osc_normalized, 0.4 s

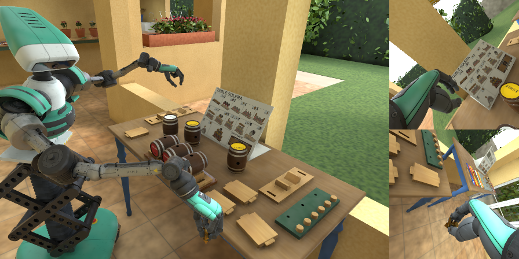R 682 -536 126, -6 -23 -97, 98 -22 -1, 4, tips 15 35 124, 24 55 126, 6 55 126, -10 43 56, -22 42 51. L 611 327 319, 42 13 -90, -90 -6 -43, 16, tips 16 -31 125, 23 -62 125, 6 -62 125, -10 -40 66, -21 -39 60. Base. Camera 600 -1045 712, 7 89 -44, 100 -7 2

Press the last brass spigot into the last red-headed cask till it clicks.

[0.000, 0.000, 0.000, 0.000, 0.000, 0.000, 1.00, 0.000, 0.000, 0.000, 0.000, 0.000, 0.000, 0.000, 0.000, 0.000, 0.000, 0.000, 0.000, 0.000, 0.000, 0.000, 0.000, 0.000, 0.000, 0.000, 0.000, 0.000, 0.66, 0.000, 0.000, 0.000, 0.000, 0.000, 0.000, 0.000, 0.000, 0.000, 0.000, 0.000, 0.000, 0.000, 0.000, 0.000, -0.020, 0.027, -0.013]
